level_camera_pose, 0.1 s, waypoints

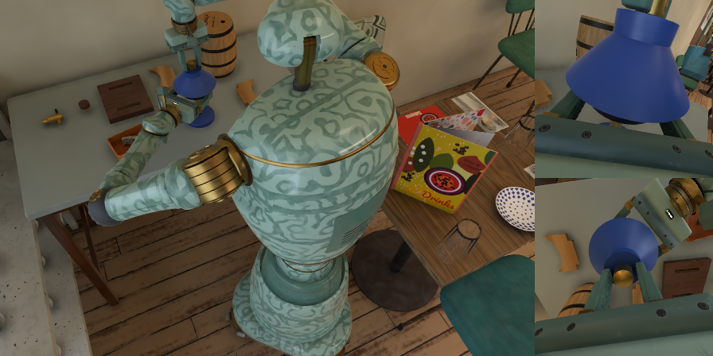R -210 808 1009, 0 100 0, -85 0 -53, 36. L -210 912 1009, 45 8 89, 89 0 -45, 90. Base. Camera 1850, 1 81 59, 100 -2 0
R447702502500600500415500447036 L448728502545508589589500455090 B500500500

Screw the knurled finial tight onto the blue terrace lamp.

R447702502500600500415500447000 L448728502544508589590500456079
